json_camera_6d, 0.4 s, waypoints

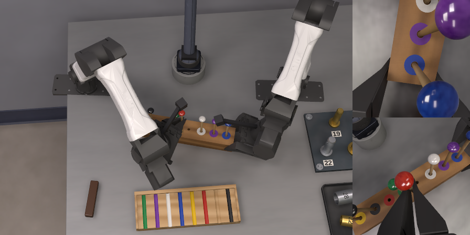R 16 9 1552, 43 -21 88, 83 48 -29, 5. L 148 60 1635, -38 35 85, 19 -88 44, 56. Camera 1488, 0 -48 -88
{"right": {"position": [0.016, 0.009, 1.552], "rotation": [0.359, -0.853, -0.378, 0.827, 0.479, -0.295], "gripper": 0.005}, "left": {"position": [0.148, 0.060, 1.635], "rotation": [-0.905, -0.329, -0.268, 0.187, -0.876, 0.445], "gripper": 0.056}}

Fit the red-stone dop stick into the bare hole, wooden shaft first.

{"right": {"position": [0.029, 0.000, 1.564], "rotation": [0.369, -0.847, -0.383, 0.833, 0.484, -0.268], "gripper": 0.000}, "left": {"position": [0.148, 0.060, 1.635], "rotation": [-0.905, -0.330, -0.268, 0.187, -0.876, 0.445], "gripper": 0.046}}
